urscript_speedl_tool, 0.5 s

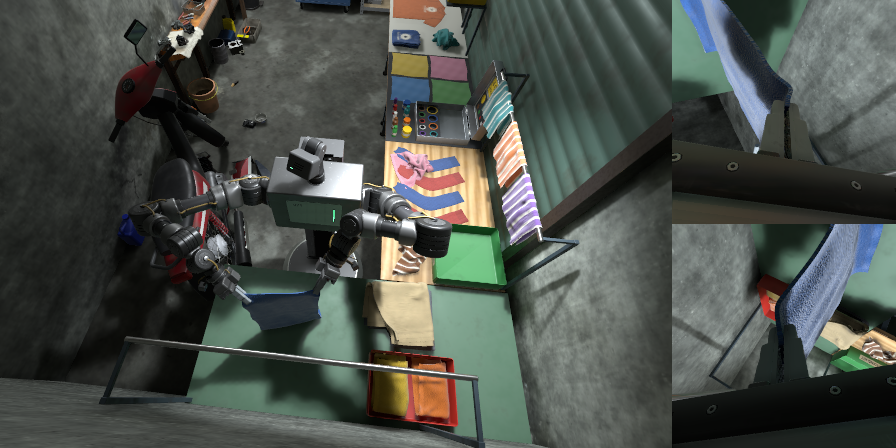R -288 1104 300, 63 64 -43, -10 62 78, 3. L -46 1076 329, -47 67 -58, 8 -62 -78, 3. Base. Camera 2278, 2 88 48, 100 -2 0

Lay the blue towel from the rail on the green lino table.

speedl(in_tool([0.080, -0.014, 0.114, 0.15, 0.01, -0.11]), a=5) # right
rq_move(253) # right
speedl(in_tool([0.073, 0.014, 0.118, -0.16, 0.00, 0.09]), a=5) # left
rq_move(250) # left
set_base([0.000, 0.000, 0.000])
